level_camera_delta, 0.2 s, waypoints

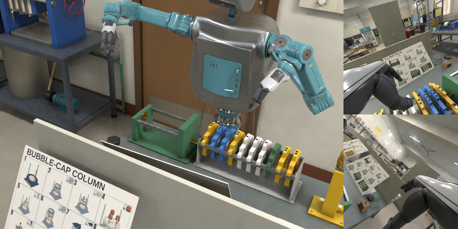R -243 610 1439, -3 88 -48, -7 -48 -88, 96, tips 15 -12 123, 21 106 124, 4 106 125. L 306 646 1128, -38 91 15, 50 7 86, 34, tips 15 -13 124, 15 -81 126, 6 -43 74. Base. Camera 961, 1 53 85, 100 -2 0

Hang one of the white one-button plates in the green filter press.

R500500500i500500500m500500500 L498543495500500500501t500500500i500500500m500500500 B500500500
